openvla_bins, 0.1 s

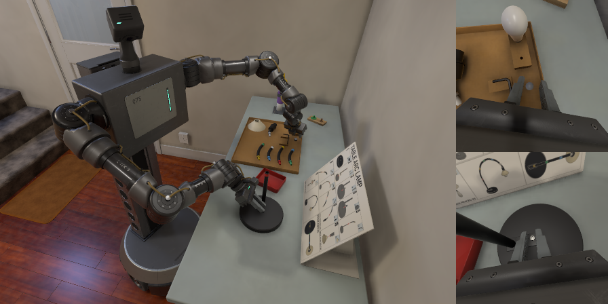R 137 223 1046, 67 69 27, -30 58 -75, 17. L 389 -99 1451, 33 40 86, 78 39 -49, 31. Base. Camera 863, 0 -79 -62

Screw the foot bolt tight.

129 129 128 129 97 107 38 128 128 128 128 128 128 73 128 128 128
